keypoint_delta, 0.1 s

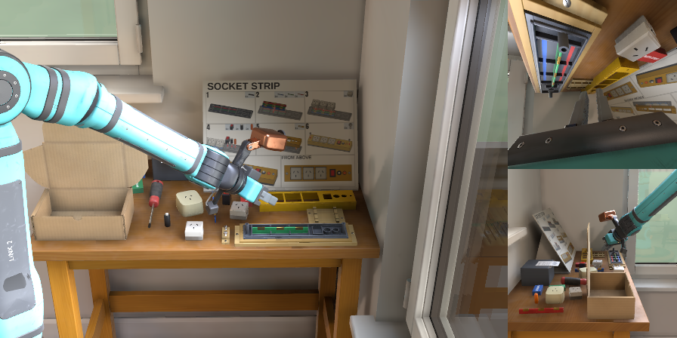R 38 839 1431, 63 63 46, -60 2 80, 15. Base. Camera 918, 0 47 88, 100 0 0

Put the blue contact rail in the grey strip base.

R478496504457506554439506534 B500500500
